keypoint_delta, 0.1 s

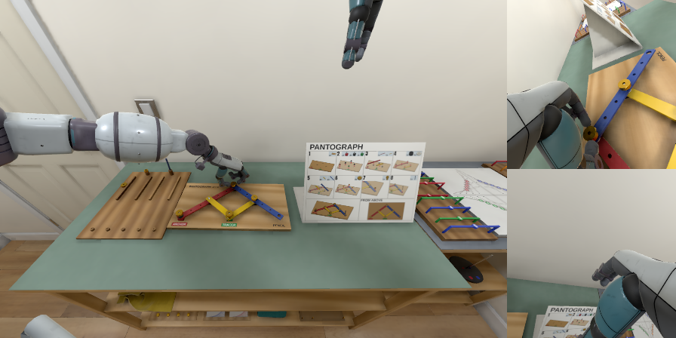R 208 39 433, 0 100 0, 45 0 89, 119, tips 21 -14 152, 30 130 154, 6 130 155. L -88 526 535, 1 100 -2, -94 0 -33, 15, tips 24 -33 134, 26 -83 135, 9 -55 92. Base. Camera 568, 0 63 77, 100 0 0

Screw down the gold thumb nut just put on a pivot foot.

R500501500501500501500499501t500500500i500500500m500500500 L501500500499500501499500501t500500500i500500500m500500500 B500500500
